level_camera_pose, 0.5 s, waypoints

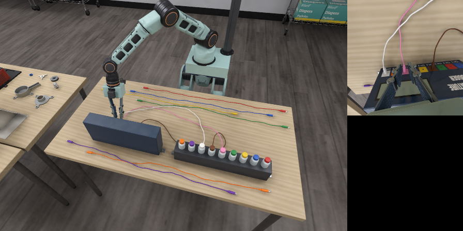R -329 837 738, -4 96 -28, 99 1 -10, 22. Base. Camera 936, -2 75 66, 100 3 0
R418709435496596472599501490022 B500500500

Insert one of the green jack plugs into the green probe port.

R468710433505596472598500520022
